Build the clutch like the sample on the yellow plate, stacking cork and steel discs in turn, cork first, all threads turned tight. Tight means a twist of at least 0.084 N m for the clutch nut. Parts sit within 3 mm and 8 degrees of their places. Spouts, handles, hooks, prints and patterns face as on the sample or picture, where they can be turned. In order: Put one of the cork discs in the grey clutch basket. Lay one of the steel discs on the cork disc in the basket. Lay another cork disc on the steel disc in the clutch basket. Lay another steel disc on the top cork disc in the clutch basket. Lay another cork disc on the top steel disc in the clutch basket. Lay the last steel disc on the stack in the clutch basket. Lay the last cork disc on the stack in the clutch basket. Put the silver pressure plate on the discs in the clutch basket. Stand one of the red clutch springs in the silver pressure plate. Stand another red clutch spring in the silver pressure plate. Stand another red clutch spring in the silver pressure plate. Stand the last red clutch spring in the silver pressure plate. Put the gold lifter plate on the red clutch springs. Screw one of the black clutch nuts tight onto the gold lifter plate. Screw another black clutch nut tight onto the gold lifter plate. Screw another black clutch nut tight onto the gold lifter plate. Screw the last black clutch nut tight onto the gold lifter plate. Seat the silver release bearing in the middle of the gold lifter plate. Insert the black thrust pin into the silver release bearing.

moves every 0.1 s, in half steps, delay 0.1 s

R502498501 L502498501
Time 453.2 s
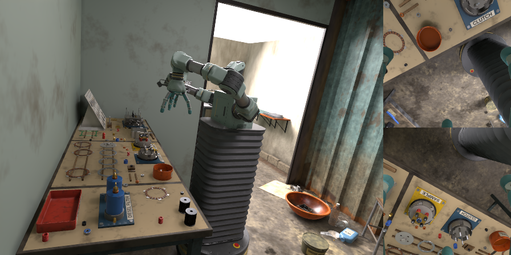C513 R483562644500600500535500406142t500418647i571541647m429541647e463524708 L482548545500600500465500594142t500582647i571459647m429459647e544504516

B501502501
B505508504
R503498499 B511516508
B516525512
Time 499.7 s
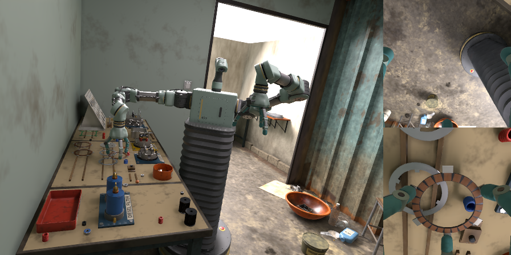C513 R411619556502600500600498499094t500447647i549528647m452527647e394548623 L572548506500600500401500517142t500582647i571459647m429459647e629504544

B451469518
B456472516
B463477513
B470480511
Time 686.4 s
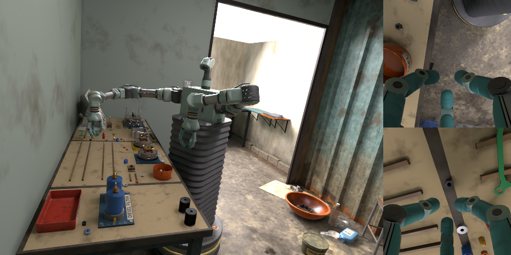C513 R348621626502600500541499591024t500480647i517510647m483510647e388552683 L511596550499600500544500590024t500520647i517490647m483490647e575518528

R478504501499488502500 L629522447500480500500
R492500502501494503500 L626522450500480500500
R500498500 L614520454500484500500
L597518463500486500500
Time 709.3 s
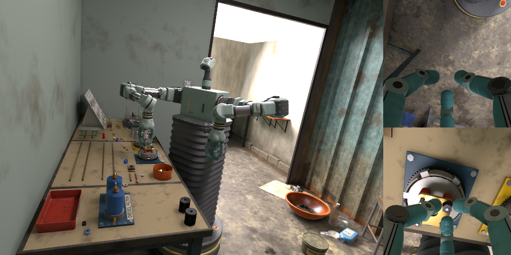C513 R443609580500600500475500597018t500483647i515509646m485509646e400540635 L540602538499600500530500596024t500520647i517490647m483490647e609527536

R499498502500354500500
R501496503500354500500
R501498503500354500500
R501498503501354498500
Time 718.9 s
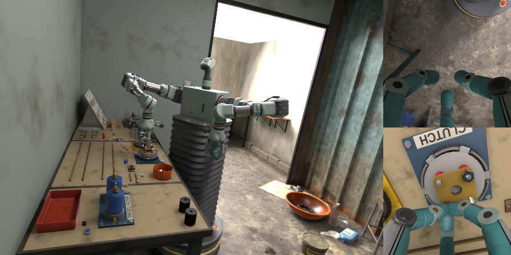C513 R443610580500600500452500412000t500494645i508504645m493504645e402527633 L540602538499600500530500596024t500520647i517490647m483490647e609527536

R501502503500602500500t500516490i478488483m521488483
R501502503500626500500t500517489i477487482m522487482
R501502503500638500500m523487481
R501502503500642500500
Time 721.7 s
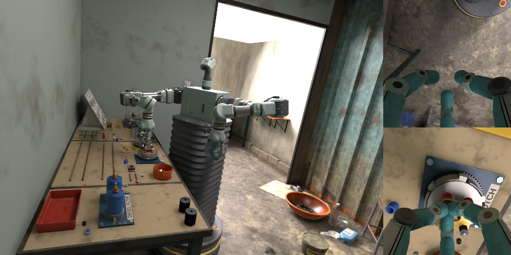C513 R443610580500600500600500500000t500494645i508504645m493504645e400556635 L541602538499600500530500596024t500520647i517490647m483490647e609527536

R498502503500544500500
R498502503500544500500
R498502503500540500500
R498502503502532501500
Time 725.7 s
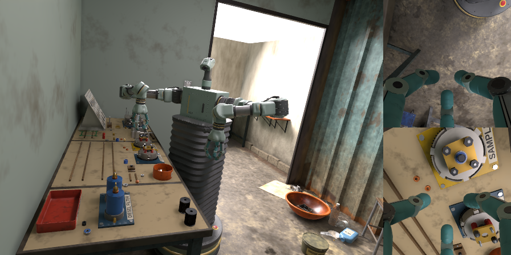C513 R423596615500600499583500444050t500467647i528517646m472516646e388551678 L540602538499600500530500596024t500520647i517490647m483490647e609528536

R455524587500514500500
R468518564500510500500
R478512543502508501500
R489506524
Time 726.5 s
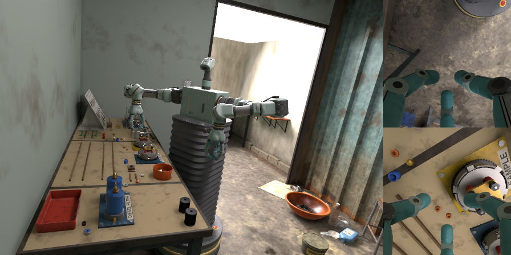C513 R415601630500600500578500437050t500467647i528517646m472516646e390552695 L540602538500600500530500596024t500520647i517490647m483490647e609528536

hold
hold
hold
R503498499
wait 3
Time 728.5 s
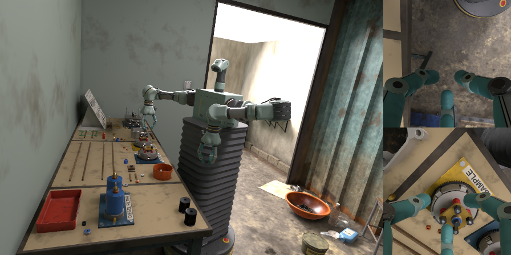C513 R437601642500600499555500417050t500467647i528517646m472516646e437552711 L529602516499600500557501582024t500520647i517490647m483490647e592528489

B505566417
B505568414
B505569413
B506570412
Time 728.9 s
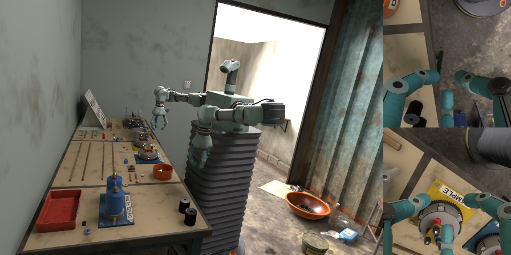C513 R457601645500600500534500406050t500467647i528517646m472516646e473552713 L516602502499600500575500566024t500520647i517490647m483490647e571527460

B506570412
B506569413
B505567415
B505565418
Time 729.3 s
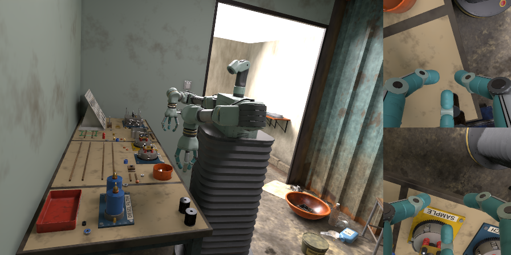C513 R477601643500600500510500400050t500467647i528517646m472516646e510552706 L499602490499600500589500546024t500520647i517490647m483490647e542527437

B504562422
B504559427
B503554432
B503549438
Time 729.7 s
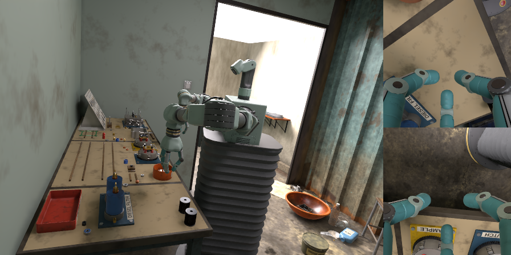C513 R494601638500600500488500401050t500467647i528517646m472516646e539552692 L483602483499600500597500525024t500520647i517490647m483490647e514527422

B502544444
B502538452
B501532460
B501525469
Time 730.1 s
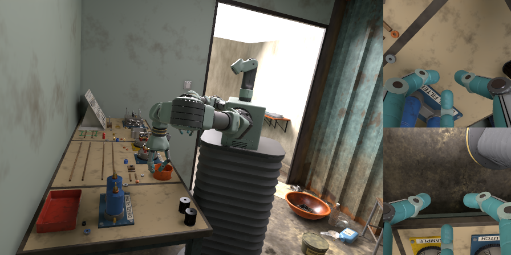C513 R504601633500600500474500403050t500467647i528517646m472516646e554552683 L471602481500600500599500512024t500520647i517490647m483490647e497527418

B500518477
B500511485
hold
hold
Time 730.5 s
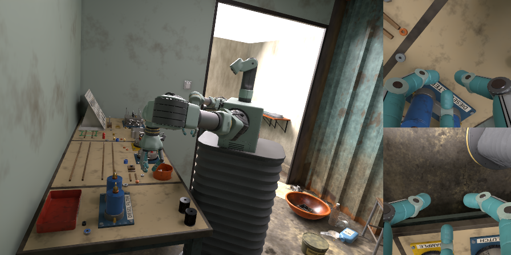C513 R510601630500600500467500406050t500467647i528517646m472516646e563552676 L465602481500600501600500504024t500520647i517490647m483490647e486527415

hold
hold
hold
hold
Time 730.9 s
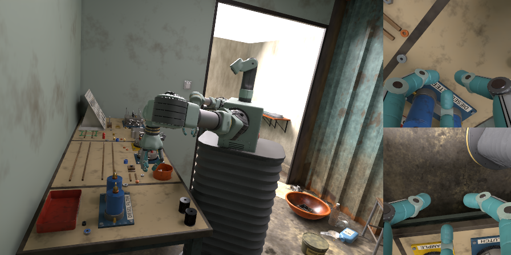C513 R510601630500600500467500406050t500467647i528517646m472516646e562552676 L466602481499600500600500504024t500520647i517490647m483490647e487528415

L500494493500496500500
L496490491500490500500
L489482480500478500500
L482476471500468500500
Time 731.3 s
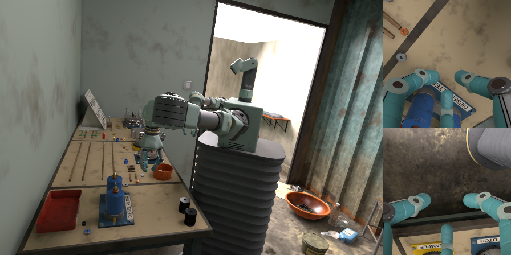C513 R510601630500600500467500406050t500467647i528517646m472516646e562552676 L465601480500600500600500507024t500520647i517490647m483490647e487528415

L476470461500460500500
L474466457500454500500
L471464454500450500500
L471466454500448500500
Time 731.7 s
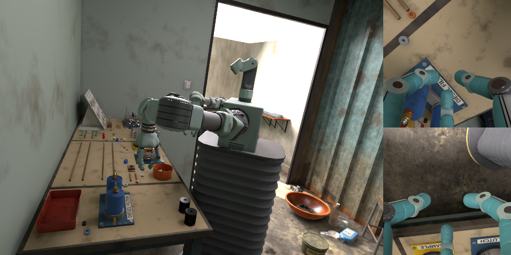C513 R510601630500600500467500406050t500467647i528517646m472516646e562552676 L462598476500600500597500525024t500520647i517490647m483490647e491528412

L470466453500448500500
L470468453500450500500
L469470454500450500500
L469472454500450500500
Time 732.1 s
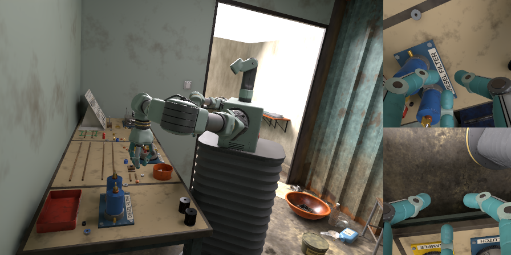C513 R510601630500600500467500406050t500467647i528517646m472516646e562552676 L457593468500600501586500550024t500520647i517490647m483490647e495529408

L471472454500450500500
L471472454500448500500
L471474454500448500500
L470476453500448500500
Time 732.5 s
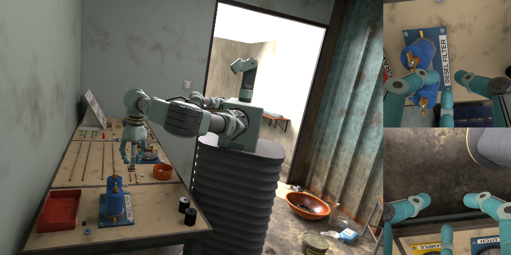C513 R510601630500600500467500406050t500467647i528517646m472516646e562552676 L452589461500600501570499572024t500520647i517490647m483490647e497530406

L470478453497450501500
L470480453497450501500
L470482455498450499500
L471484454500448500500
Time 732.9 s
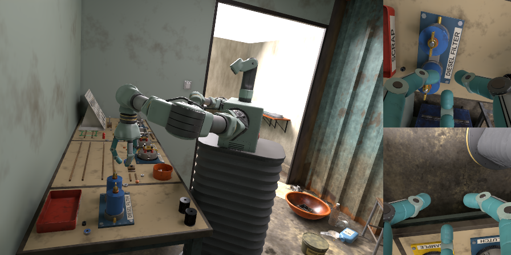C513 R510601630500600500467500406050t500467647i528517646m472516646e562552676 L446585453500600500544500590024t500520647i517490647m483490647e499530405

L471486454500448500500
L471488454500448500500
L470492453500450500500
L470494453500450500500
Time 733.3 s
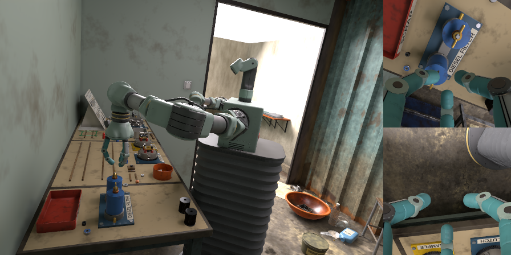C513 R510601630500600500467500406050t500467647i528517646m472516646e562552676 L442584447500600501521499598024t500520647i517490647m483490647e499531405

L470498453499450502500
L470500455499450502500
L470506455499450502500
L470510455498448499500
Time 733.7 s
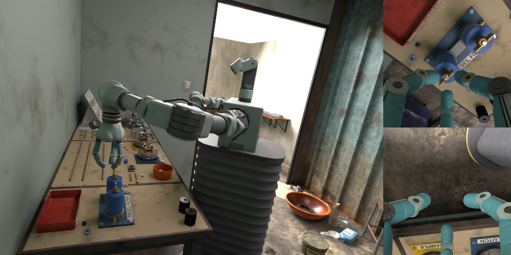C513 R510601630500600500467500406050t500467647i528517646m472516646e562552676 L436584438500600501491499600024t500520647i517490647m483490647e499531405

L471518454498448499500
L471524454500448500500
L471536454500450500500
L470546455499450502500
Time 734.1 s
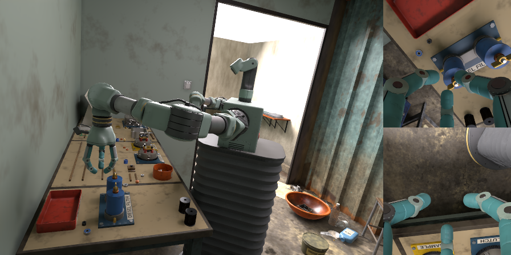C513 R510601630500600500467500406050t500467647i528517646m472516646e562552676 L432586432500600500467500594024t500520647i517490647m483490647e497532406

L472564456500452500500
L474578460499456502500
L479584467499464502500
L486586476499472502500
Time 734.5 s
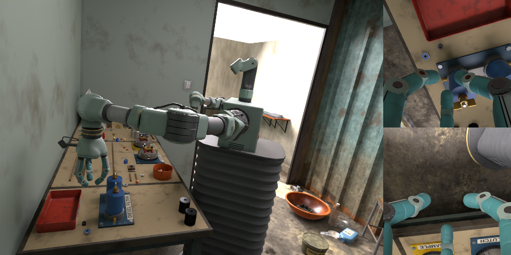C513 R510601630500600500467500406050t500467647i528517646m472516646e562552676 L426597425500600501441500581024t500520647i517490647m483490647e495536407

L491582483500480500500
L495578488500486500500
L497576494
L500572496
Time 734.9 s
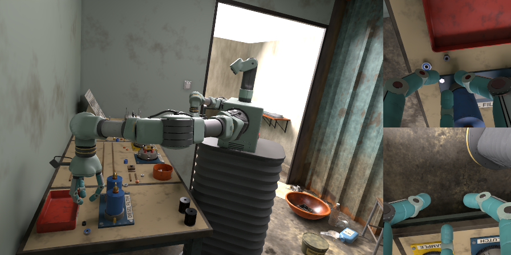C513 R510601630500600500467500406050t500467647i528517646m472516646e562552676 L424611422501600500432500574024t500520647i517490647m483490647e492540408

L503560499
L503546499
L502526501
hold
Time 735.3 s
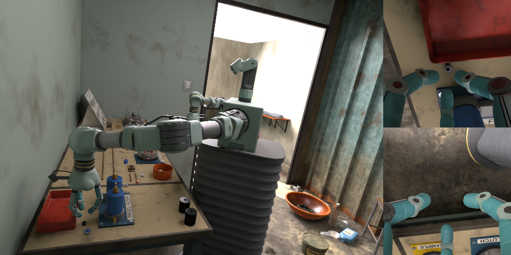C513 R510601630500600500467500406050t500467647i528517646m472516646e562552676 L424620421501600500432500573024t500520647i517490647m483490647e491543409

hold
L503498502
hold
hold
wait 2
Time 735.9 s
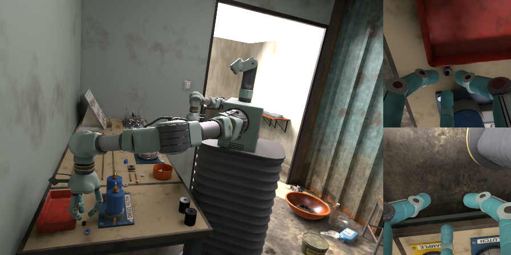C513 R510601630500600500467500406050t500467647i528517646m472516646e562552676 L424622421500600500432500573024t500520647i517490647m483490647e491544409

hold
L503496502
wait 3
L502498501502500504500t500499500i499501500m501501500
L504500500506500506500
L505506499512500511500
L507512500518500517500
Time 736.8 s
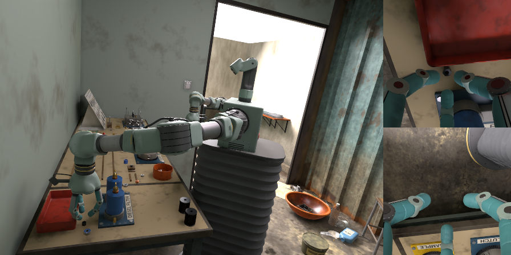C513 R510601630500600500467500406050t500467647i528517646m472516646e562552676 L424622422498600503432497573022t500519647i517490647m484491647e493544408

L507518500524500523500
L508520498525500526500
L506526497522500522500
L505530499516500516500
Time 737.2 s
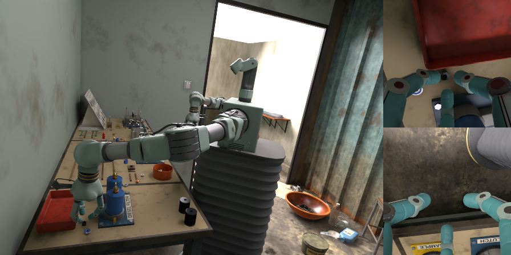C513 R510601630500600500467500406050t500467647i528517646m472516646e562552676 L425625422488598513433482572021t500519647i516490647m484491647e498546404

L504530500
L502524501
L502514501
hold
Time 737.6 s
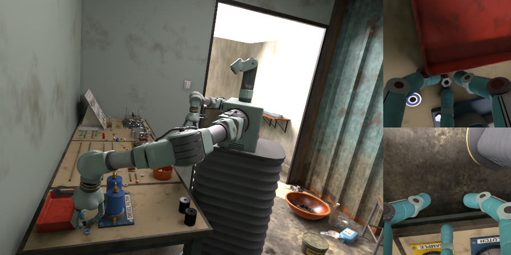C513 R510601630500600500467500406050t500467647i528517646m472516646e562552676 L425629422482597519434474571021t500519647i516491647m484491647e501548402

Li501500500
Lt500495500i496502500m504502500
Lm504502500
Lt500494499i496502500m504502500
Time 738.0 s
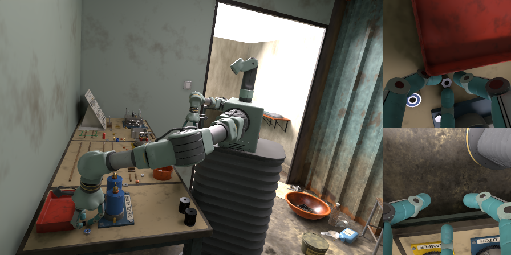C513 R510601630500600500467500406050t500467647i528517646m472516646e562552676 L425630422482597519434474571014t500515647i513493646m487493646e501548403

Lt500498499m502500500
Lt500496498i496502498m504501498
Lt500494497i492504496m508504496
L503502502500500500500
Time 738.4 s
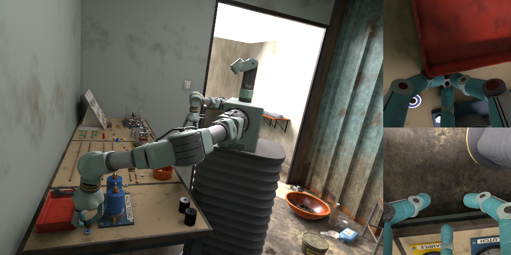C513 R510601630500600500467500406050t500467647i528517646m472516646e562552676 L425630422482597519434474571009t500513646i511494646m489494646e501548403

hold
Li494503497m506503497
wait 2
L504500505
L506500510
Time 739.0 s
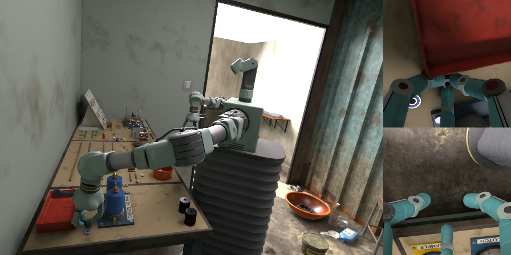C513 R510601630500600500467500406050t500467647i528517646m472516646e562552676 L425630422482596519434474570008t500512646i511494645m489495645e501548402

L508500514
L510500515t500497499i495502498m504502498
L509500512t500499499i498501499m501501499
L507500508t500501500i501499500m499500500
